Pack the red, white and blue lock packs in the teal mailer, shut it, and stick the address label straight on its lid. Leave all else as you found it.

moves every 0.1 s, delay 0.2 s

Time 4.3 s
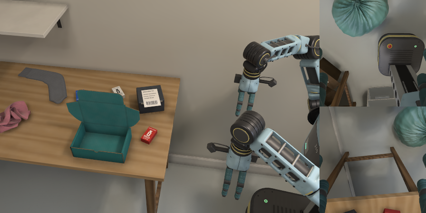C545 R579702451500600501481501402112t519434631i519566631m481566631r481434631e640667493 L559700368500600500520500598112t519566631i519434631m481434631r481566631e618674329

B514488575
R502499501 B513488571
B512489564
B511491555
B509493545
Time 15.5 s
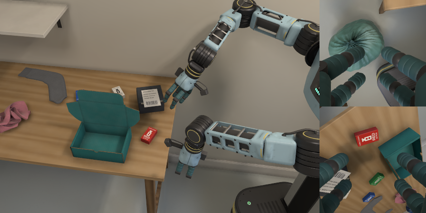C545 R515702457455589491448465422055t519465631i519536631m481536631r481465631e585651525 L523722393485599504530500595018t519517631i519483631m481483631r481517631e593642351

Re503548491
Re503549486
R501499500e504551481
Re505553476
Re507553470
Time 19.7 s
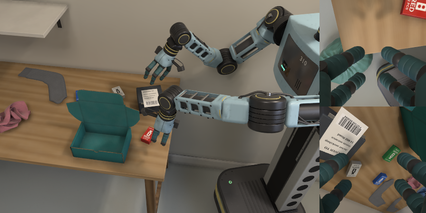C545 R491701491454588492447465422055t519465631i519536631m481536631r481465631e569702521 L499722426485599505530500595018t519517631i519483631m481483631r481517631e568643386

B548468522
B551466523
B552465524
B551466524
B549468522
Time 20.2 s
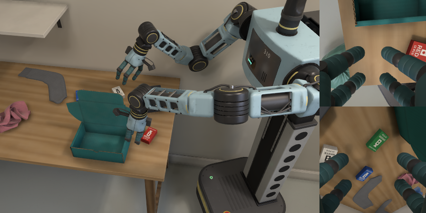C545 R459702491455588488454465419055t519465631i519536631m481536631r481465631e536702526 L473722428485599503522500597018t519517631i519483631m481483631r481517631e546643392

B545470520
B538474517
B531479514
B522485511
B513491507
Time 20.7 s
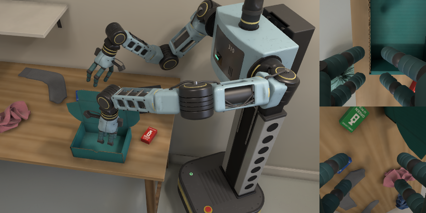C545 R432703489456589484459465416055t519465631i519536631m481536631r481465631e507703529 L450722426485599502515500599018t519517631i519483631m481483631r481517631e526642395

hold
hold
hold
hold
hold
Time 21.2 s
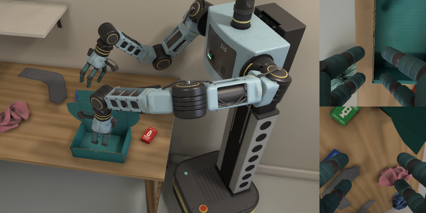C545 R429702488456588484461465415055t519465631i519536631m481536631r481465631e502703529 L448722425484599502514500599018t519517631i519483631m481483631r481517631e523642396

hold
hold
hold
hold
Re493494514
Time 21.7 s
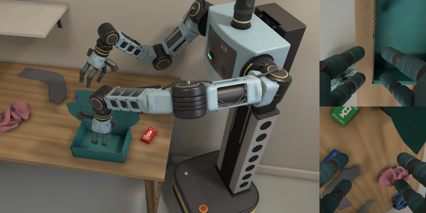C545 R429702488456588484461465415055t519465631i519536631m481536631r481465631e502702529 L447722425485599502514500599018t519517631i519483631m481483631r481517631e523643396

Re486487531
R500499500e481478545
Re479471551
Re480464551
Re481459548
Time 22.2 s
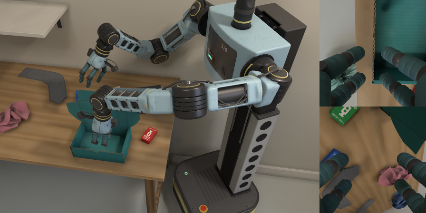C545 R428702488456588484461465415055t519465631i519536631m481536631r481465631e498697540 L447722425485599502514500599018t519517631i519483631m481483631r481517631e523643396

Re482455543
Re484453538
R502499500500500500500 L501499501
hold
hold
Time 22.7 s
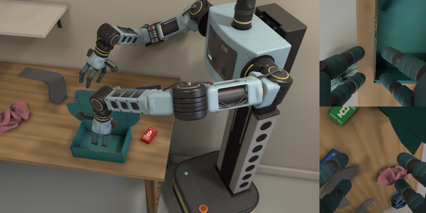C545 R429702487456588484461465415055t519465631i519536631m481536631r481465631e493689551 L447722425485599502514500599018t519517631i519483631m481483631r481517631e523642396

hold
hold
L502499500
Re503508491
Re508519478
R501500499e514529465
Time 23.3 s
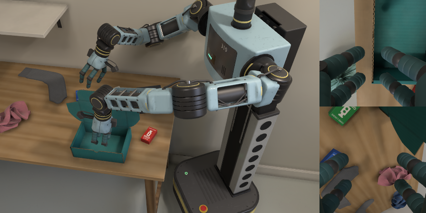C545 R429702487456588484461465415055t519465631i519536631m481536631r481465631e494689550 L447722426485599502514500599018t519517631i519483631m481483631r481517631e523643396

R501500499500500500500e517531456
Re519529451
Re521525448
Re518518454
hold
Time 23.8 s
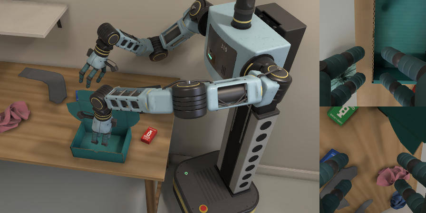C545 R428702487456588483462465415055t519465631i519536631m481536631r481465631e500700534 L447722426485599502514500599018t519517631i519483631m481483631r481517631e523643396

hold
hold
hold
hold
R502499500 L515504500500497501500t500509500i500490500m500490500r500510500
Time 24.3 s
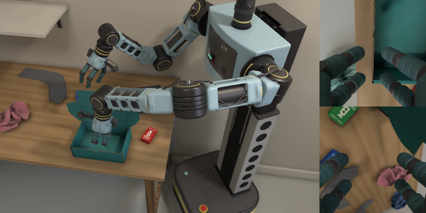C545 R429702487456588484461465415055t519465631i519536631m481536631r481465631e503703527 L447722426485599502514500599018t519517631i519483631m481483631r481517631e523643396

L531510499500492502500t500518500i500481500m500481500r500519500
L551516499500487503500i500483500m500483500
L566521499500483503500e521481467
L576523503500481504500t500504500e522489466
L579522509500479504500e519497471
L578519520501478505500e515506476
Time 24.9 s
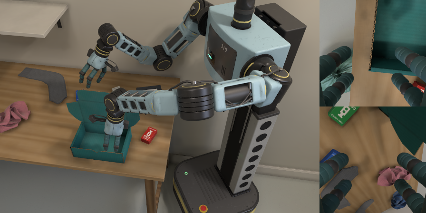C545 R429702487456588484461465415055t519465631i519536631m481536631r481465631e503703527 L462727425481598499500501600052t519534631i519466631m481466631r481534631e529636385

L576515529502476505500e507511487
L572510540503475505500e498511499
L567506547504475506500
L564504553504475506500
L559503555504473505500
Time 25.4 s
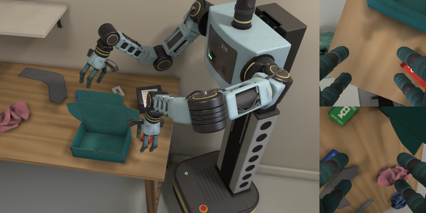C545 R429702487456588484461465415055t519465631i519536631m481536631r481465631e503703527 L492734434475597493469498595054t519535631i519465631m481465631r481535631e532638381

L541505555505468502500
L518507552505463498500
L483509540506461492500
L455509526506464488500
L445508513507471488500
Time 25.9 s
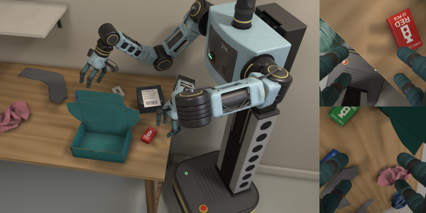C545 R429702487456588484461465415055t519465631i519536631m481536631r481465631e503703527 L509736455475596488433492574054t519535631i519465631m481465631r481535631e523649395

L449506505506478490500
L466504501504486494500
hold
L493500499
hold
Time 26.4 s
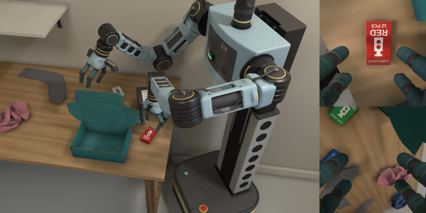C545 R429702487456588484461465415055t519465631i519536631m481536631r481465631e503703527 L492739460494599488411500546054t519535631i519465631m481465631r481535631e521656401

L499499499501500500500
hold
hold
hold
L502510499500501500500
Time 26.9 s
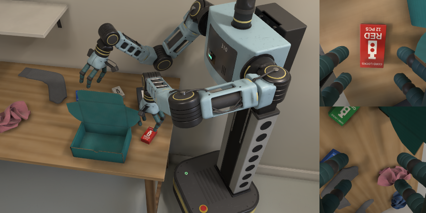C545 R429702487456588484461465415055t519465631i519536631m481536631r481465631e503703527 L490739460495599489411500545054t519535631i519465631m481465631r481535631e521656401

L503520498
L503528498500502500500
L503530498
L503530499
L502527499
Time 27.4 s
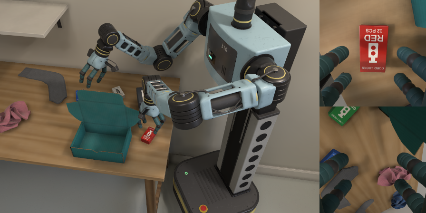C545 R429702487456588484461465415055t519465631i519536631m481536631r481465631e503703527 L491745460495599489411500546054t519535631i519465631m481465631r481535631e521660402

L502519499
hold
hold
Lt500495500i500505500m500505500r500495500
hold
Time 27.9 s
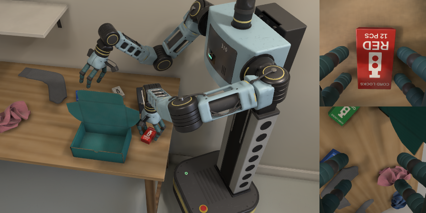C545 R429702487456588484461465415055t519465631i519536631m481536631r481465631e503703527 L491754460495599489412500547054t519535631i519465631m481465631r481535631e522664403

Lt500495500i500505500m500505500r500495500
Lt500495500i500505500m500505500r500495500
Lt500495500i500505500m500505500r500495500
Lt500495500i500505500m500505500r500495500
Lt500497500i500505500m500505500r500495500
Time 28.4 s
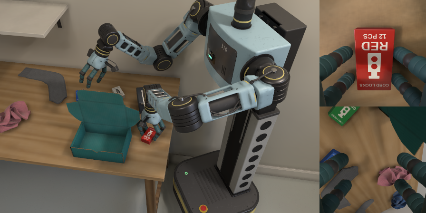C545 R429702487456588484461465415055t519465631i519536631m481536631r481465631e503703527 L491754459495599490412500547042t519529631i519471631m481471631r481530631e522664403

Lt500498499i500504499m500503499r500497499
Lt500494498i500509498m500509498r500492498
Lt500491497i500514496m500513496r500487496
Lt500491498i500514496m500514496r500486497
Lr500487497
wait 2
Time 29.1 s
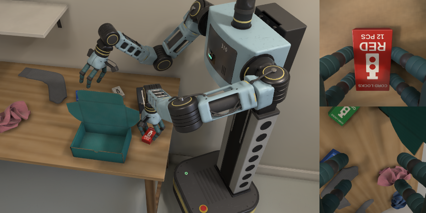C545 R429702487456588484461465415055t519465631i519536631m481536631r481465631e503703527 L491754459495599490412500547036t519526631i519473631m481474631r481527631e522664403

L505488497499503501500e499488496
L512477493499508502500
L528474483498520503500
L542477471497531504500
L542478457496540504500
L532475446496542503500
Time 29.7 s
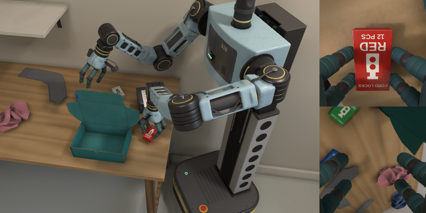C545 R429702487456588484461465415055t519465631i519536631m481536631r481465631e503703527 L495748457491599489418498557036t519526631i519473631m481474631r481527631e523657397

L510471441497538501500
L489468440498532499500
L471467443498527498500e533466462
L458467449498526497500e525473476
L446474466499526497500e509485493
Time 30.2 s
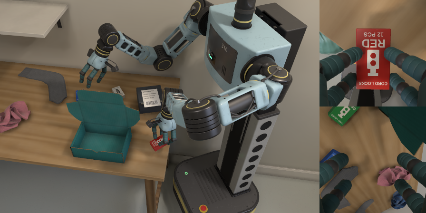C545 R429702487456588484461465415055t519465631i519536631m481536631r481465631e503703527 L501738435482598493457499590023t519520630i519481629m481474631r481527631e534642377

L436481486499526497500
L432492509500524498500
L432500526500522498500
L434505537501520498500
L437507540501518499500
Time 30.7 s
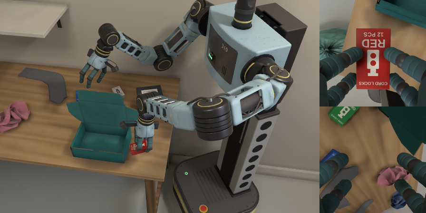C545 R429702487455588484461465415055t519465631i519536631m481536631r481465631e503703527 L478730427485599497490501599023t519520630i519481629m481474631r481527631e532641380

L447507537501516499500
L458506531501513500500
L474504521
hold
hold
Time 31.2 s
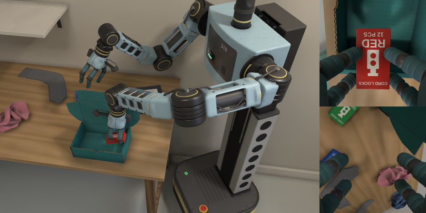C545 R429702487456588484461465415055t519465631i519536631m481536631r481465631e503703527 L456732441489599501512500599023t519520630i519481629m481474631r481527631e521651400

hold
hold
hold
hold
L502509500
L502520499
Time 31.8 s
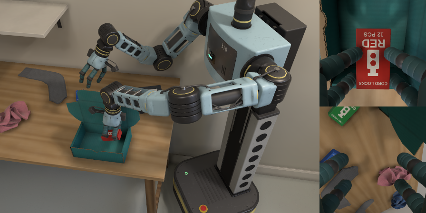C545 R429702487456588484461465415055t519465631i519536631m481536631r481465631e503703527 L454733443488599502514500599023t519520630i519481629m481474631r481527631e521652401

L501530499
L501534499
L501536500
L502536500
L502530500
